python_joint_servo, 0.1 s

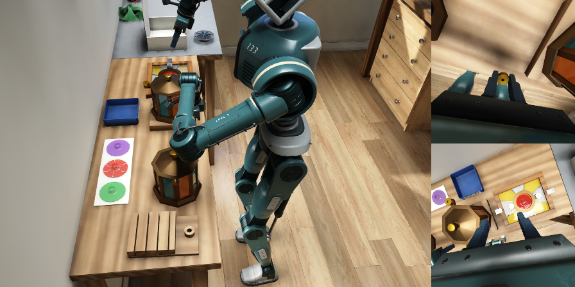R joints 87 90 -75 134 -99 84 51, 374 -356 269, 38 -5 -92, -12 -99 0, 60. L joints 64 13 -89 109 -114 92 103, 313 -30 80, -2 -3 -100, 13 -99 3, 22. Torso joints 493. Base. Camera 300 1080 1033, -5 -73 -69, -100 6 0
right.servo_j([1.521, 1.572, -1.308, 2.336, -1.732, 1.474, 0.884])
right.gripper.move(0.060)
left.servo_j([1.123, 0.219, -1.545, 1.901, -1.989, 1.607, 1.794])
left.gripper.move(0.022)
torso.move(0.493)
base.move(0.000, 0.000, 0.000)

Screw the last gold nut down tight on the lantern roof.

right.servo_j([1.521, 1.571, -1.307, 2.336, -1.731, 1.476, 0.885])
left.servo_j([1.177, 0.277, -1.439, 1.998, -1.894, 1.711, 2.111])
left.gripper.move(0.017)
